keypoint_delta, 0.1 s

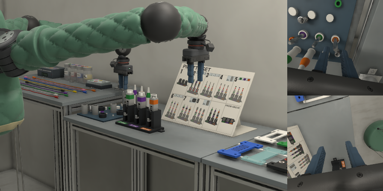R 203 317 1835, 0 100 0, -71 0 -70, 46. L -109 477 2513, 0 100 0, -65 0 76, 26. Camera 591, 0 20 98, 100 0 0

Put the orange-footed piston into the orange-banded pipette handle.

R500500500 L500521501499501500499501500
